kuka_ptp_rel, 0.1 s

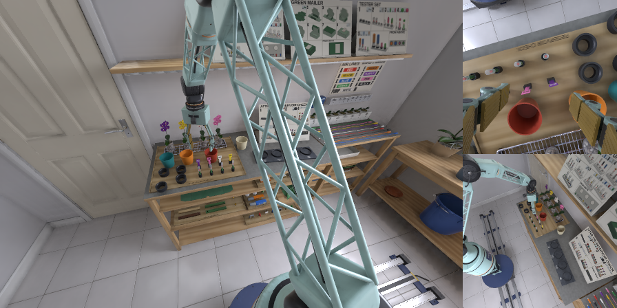R joints -13 37 97 1 47 36, 800 188 193, -2 1 -100, 39 92 0, 106. Torso joints 155. Camera 62 190 744, 74 -18 -65, -24 -97 0

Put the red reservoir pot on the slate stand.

PTP_REL {A1 1.30, A2 1.31, A3 -1.37, A4 -0.16, A5 0.17, A6 0.31}
